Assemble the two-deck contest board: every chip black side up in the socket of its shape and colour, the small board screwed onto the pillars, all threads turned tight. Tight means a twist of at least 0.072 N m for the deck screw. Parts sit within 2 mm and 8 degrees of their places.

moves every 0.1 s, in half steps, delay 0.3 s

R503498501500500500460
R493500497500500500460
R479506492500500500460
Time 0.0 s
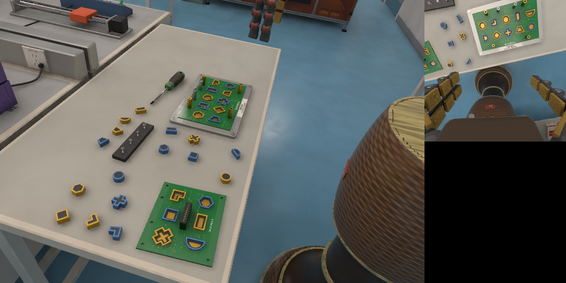C541 R540567422501600500543500590132e613437379

R451520486500494500500
R422536478501488502500
R405548472499482503500
R398558469499478503460
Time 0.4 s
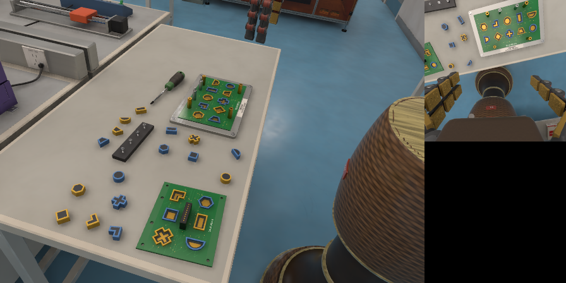C541 R535569420501600500542500591131e609439380

R401564470499476503460
R404570471499476503460
R410578474500476504460
R417586477500476504460
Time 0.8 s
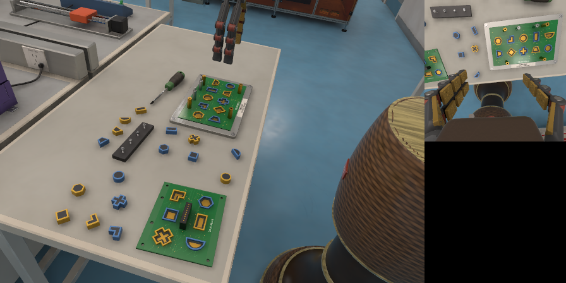C541 R513582415502600500528500596100e590448384

R428596479500474504460
R436602481499474503460
R451608486499476503462
R463610490499480503500
